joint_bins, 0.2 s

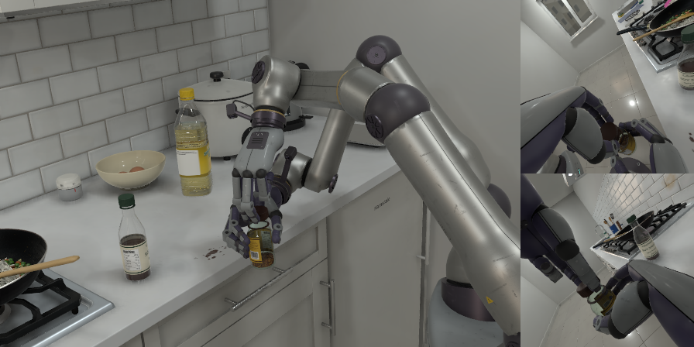R joints 9 26 133 -90 -54 97, 451 -60 992, -30 90 -31, 95 31 -1, 40, tips 17 22 137, 25 77 138, 5 78 137, -14 77 134. L joints -54 53 62 -38 107 131, 456 -61 1053, -2 -1 -100, -24 -97 1, 31, tips 16 -25 137, 24 -72 138, 5 -74 138, -11 -28 71. Camera 286 935 1505, 14 -92 -35, -99 -13 -7

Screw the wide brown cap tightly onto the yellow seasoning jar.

128 128 128 128 128 128 61 128 128 128 128 128 128 128 128 128 128 128 128 128 128 130 128 126 129 40 128 128 128 128 128 128 128 128 128 128 128 128
